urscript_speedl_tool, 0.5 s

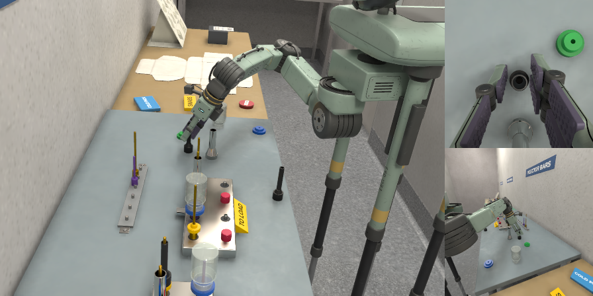R -57 653 1296, -44 88 17, 37 0 93, 27. Base. Camera 715, 3 47 88, 100 -7 0

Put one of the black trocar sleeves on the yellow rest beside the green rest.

speedl(in_tool([0.000, 0.000, 0.000, 0.00, 0.00, 0.00]), a=5)
rq_move(236)
set_base([0.000, 0.000, 0.000])
